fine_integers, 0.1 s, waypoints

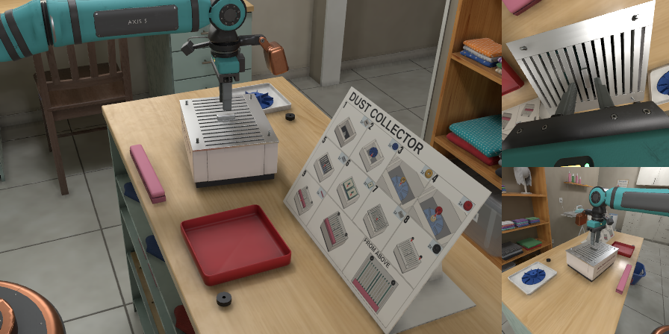R 706 -316 165, 0 0 -100, 54 84 0, 34. Camera -144 -1240 775, 60 59 -54, 70 -71 1
70645,-31554,16516,-8889,-30086,-11,3362

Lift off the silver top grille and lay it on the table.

70648,-31551,15516,-8890,-30094,-48,3362
